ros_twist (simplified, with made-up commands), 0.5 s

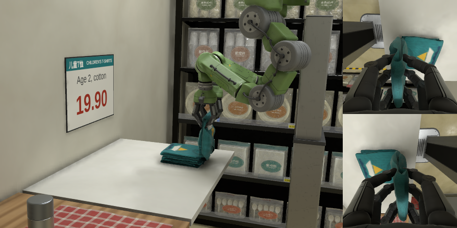R 297 -55 193, 0 12 -99, -100 0 0, 5, tips 19 -12 145, 18 9 145, -18 10 145, -18 -11 145. L 296 52 194, 0 -12 -99, 100 0 0, 3, tips 18 10 145, 18 -9 146, -18 -12 146, -18 9 146. Base. Camera -70 1642 544, 30 -93 -19, -95 -31 3

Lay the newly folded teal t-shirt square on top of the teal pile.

right_twist: {linear: {x: 0.044, y: -0.002, z: -0.007}, angular: {x: 0.01, y: 0.11, z: 0.00}}
right_gripper: {position: 0.000}
right_thumb: {thumb_x: 0.000, thumb_y: 0.000, thumb_z: 0.000}
right_index: {index_x: 0.000, index_y: 0.000, index_z: 0.000}
right_middle: {middle_x: 0.000, middle_y: 0.000, middle_z: 0.000}
right_ring: {ring_x: 0.000, ring_y: 0.000, ring_z: 0.000}
left_twist: {linear: {x: 0.045, y: 0.001, z: -0.009}, angular: {x: 0.00, y: 0.11, z: 0.00}}
left_gripper: {position: 0.000}
left_thumb: {thumb_x: 0.000, thumb_y: 0.000, thumb_z: 0.000}
left_index: {index_x: 0.000, index_y: 0.000, index_z: 0.000}
left_middle: {middle_x: 0.000, middle_y: 0.000, middle_z: 0.000}
left_ring: {ring_x: 0.000, ring_y: 0.000, ring_z: 0.000}
cmd_vel: {linear: {x: 0.000, y: 0.000}, angular: {z: 0.000}}
